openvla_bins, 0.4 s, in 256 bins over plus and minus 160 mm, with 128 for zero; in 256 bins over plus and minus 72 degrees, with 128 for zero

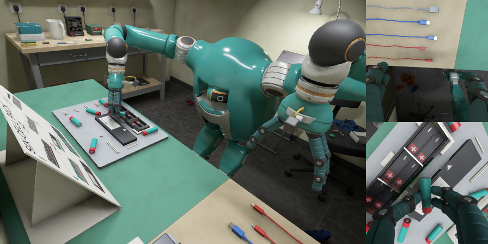R -259 -42 852, -10 94 32, 5 33 -94, 14, tips 0 -17 145, 12 14 147, -12 14 146. L 209 80 458, -10 85 52, -69 -44 57, 126, tips 0 75 145, 12 -74 147, -12 -74 147. Base. Camera 1324, 10 -85 -52

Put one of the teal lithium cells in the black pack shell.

149 120 146 117 180 161 1 128 128 128 128 128 128 128 128 128 128 128 128 128 128 128 255 128 128 128 128 128 128 128 128 128 128 128 128
